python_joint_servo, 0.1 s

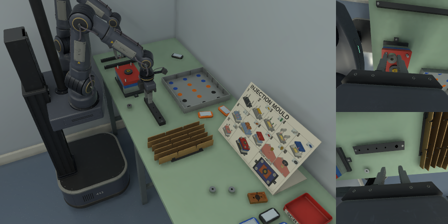R joints -39 15 -65 115 -7 50 -20, 354 -346 156, 0 0 -100, 0 -100 0, 36. L joints -65 22 -42 121 -5 51 118, 332 90 167, 1 0 -100, 100 1 1, 27. Torso joints 502. Base. Camera 3 -1388 1058, 30 68 -67, 92 -40 0
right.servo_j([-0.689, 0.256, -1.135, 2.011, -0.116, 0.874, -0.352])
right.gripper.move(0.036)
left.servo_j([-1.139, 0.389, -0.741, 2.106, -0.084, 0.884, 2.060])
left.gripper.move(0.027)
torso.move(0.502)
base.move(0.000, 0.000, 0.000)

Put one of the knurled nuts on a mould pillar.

left.servo_j([-1.187, 0.394, -0.723, 2.142, -0.070, 0.863, 2.117])
left.gripper.move(0.000)
